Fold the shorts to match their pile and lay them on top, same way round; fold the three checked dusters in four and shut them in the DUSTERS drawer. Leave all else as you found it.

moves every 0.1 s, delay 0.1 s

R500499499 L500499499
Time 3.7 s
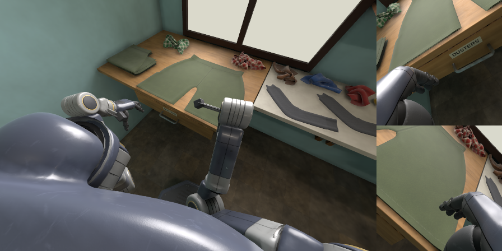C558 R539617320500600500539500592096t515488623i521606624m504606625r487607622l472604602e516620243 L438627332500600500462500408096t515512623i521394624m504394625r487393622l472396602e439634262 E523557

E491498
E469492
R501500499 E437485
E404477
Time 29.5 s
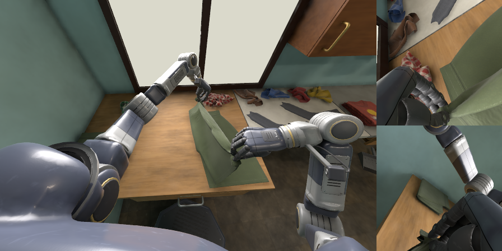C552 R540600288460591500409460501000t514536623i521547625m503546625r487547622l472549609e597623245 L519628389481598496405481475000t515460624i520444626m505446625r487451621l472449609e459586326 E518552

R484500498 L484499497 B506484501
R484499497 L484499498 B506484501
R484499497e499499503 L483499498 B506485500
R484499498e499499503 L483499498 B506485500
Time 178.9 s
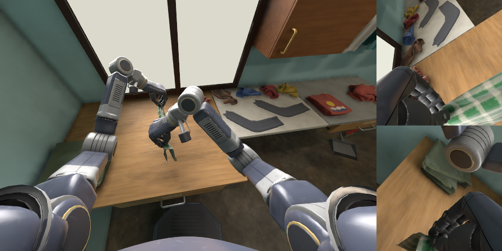C552 R477618309500600500401500489000t515542624i522552626m505550627r487547621l472549610e555617292 L467618367500600500405500468000t517458623i517444625m504449625r488452622l472450609e427603297 E500552

R501500499
R501500499
hold
hold
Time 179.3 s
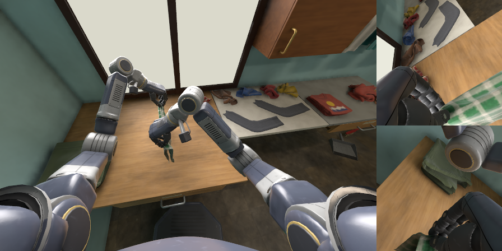C552 R477618309500600500401500489000t515542624i522552626m505550627r487547621l472549610e555617292 L467618367500600500405500468000t517458623i517444625m504449625r488452622l472450609e427603297 E500552

hold
hold
hold
hold
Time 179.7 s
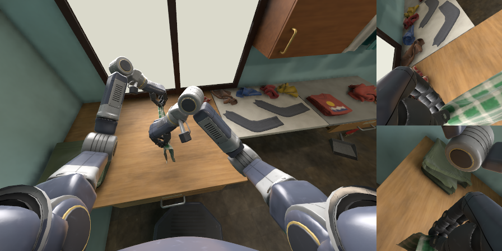C552 R477618309500600500401500489000t515542624i522552626m505550627r487547621l472549610e555617292 L467618367500600500405500468000t517458623i517444625m504449625r488452622l472450609e427603297 E500552

hold
hold
hold
hold
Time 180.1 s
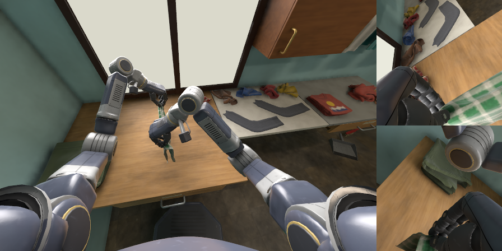C552 R477618309500600500401500489000t515542624i522552626m505550627r487547621l472549610e555617292 L467618367500600500405500468000t517458623i517444625m504449625r488452622l472450609e427603297 E500552

hold
hold
hold
hold
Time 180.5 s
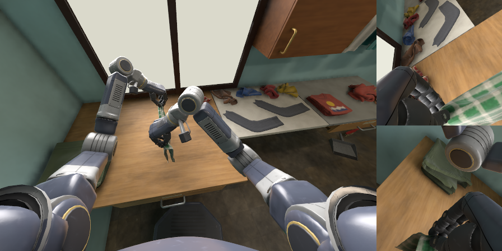C552 R477618309500600500401500489000t515542624i522552626m505550627r487547621l472549610e555617292 L467618367500600500405500468000t517458623i517444625m504449625r488452622l472450609e427603297 E500552

hold
hold
hold
hold
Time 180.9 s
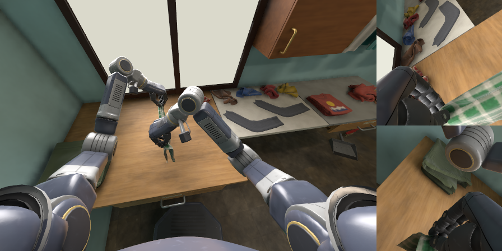C552 R477618309500600500401500489000t515542624i522552626m505550627r487547621l472549610e555617292 L467618367500600500405500468000t517458623i517444625m504449625r488452622l472450609e427603297 E500552

hold
hold
hold
hold
hold
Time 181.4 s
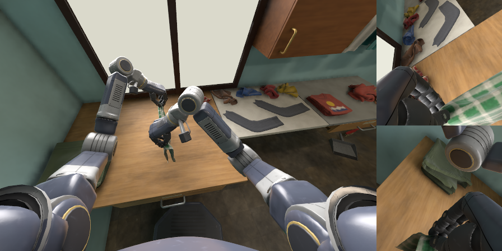C552 R477618309500600500401500489000t515542624i522552626m505550627r487547621l472549610e555617292 L467618367500600500405500468000t517458623i517444625m504449625r488452622l472450609e427603297 E500552

hold
hold
hold
R496500497 L496499497
R490500495 L490499495
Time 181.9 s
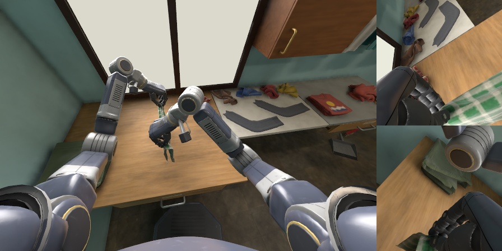C552 R477618309500600500401500489000t515542624i522552626m505550627r487547621l472549610e555617292 L467618367500600500405500468000t517458623i517444625m504449625r488452622l472450609e427603297 E500552

R484500492 L484500492
R480501490 L479501490e487503492
R478501489 L478500490
R478500490 L478500490
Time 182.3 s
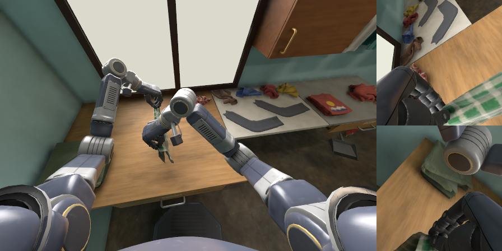C552 R471618307500600500401500488000t515542624i522552626m505550627r487547621l472549610e551616293 L460618364500600500405500468000t517458623i517444625m504449625r488452622l472450609e423605294 E500552

R479500490 L478500490
R479501490 L479501490
R479501490 L480501491
R481502491 L481501491
